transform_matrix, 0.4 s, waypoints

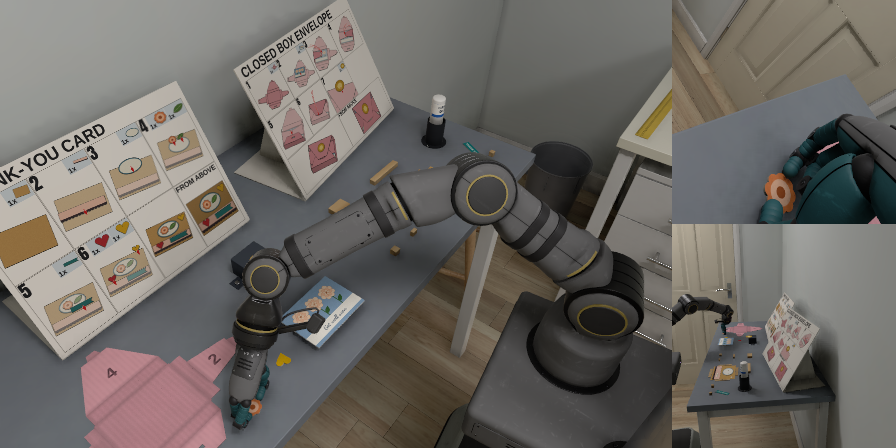R 447 368 -2, 0 0 -100, -16 99 0, 12, tips 14 22 91, 15 57 91, 5 37 63. Base. Camera 129 651 765, 38 -62 -69, -85 -52 0
matrix: -0.987 -0.158 0.001 0.447 -0.158 0.987 0.001 0.368 -0.002 0.001 -1.000 -0.002; gripper: 0.012; thumb: 0.014 0.022 0.091; index: 0.015 0.057 0.091; middle: 0.005 0.037 0.063
base: 0.000 0.000 0.000

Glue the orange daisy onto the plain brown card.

matrix: -0.988 -0.157 0.001 0.447 -0.157 0.988 -0.001 0.368 -0.001 -0.001 -1.000 -0.004; gripper: 0.000; thumb: 0.014 0.029 0.088; index: 0.015 0.050 0.088; middle: 0.005 0.037 0.059
